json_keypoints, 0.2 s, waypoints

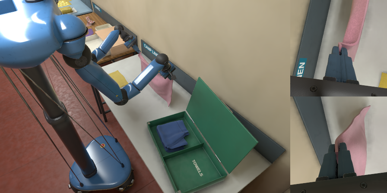R 620 -197 320, 46 15 -88, -88 -1 -47, 7. L 615 202 330, 41 -49 -76, -88 -2 -47, 3. Base. Camera -39 -937 1111, 37 61 -70, 83 -55 -4
{"right": {"points": [565.1, -214.7, 425.4, 632.4, -196.8, 326.7, 608.4, -197.1, 314.0]}, "left": {"points": [565.0, 261.7, 421.9, 604.6, 202.2, 324.8, 624.7, 202.6, 335.5]}, "base": [0.0, 0.0, 0.000]}

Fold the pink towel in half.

{"right": {"points": [565.0, -214.7, 425.5, 632.2, -196.9, 326.8, 608.4, -197.2, 314.2]}, "left": {"points": [564.9, 261.7, 422.1, 605.6, 202.3, 325.6, 623.5, 202.7, 335.0]}}
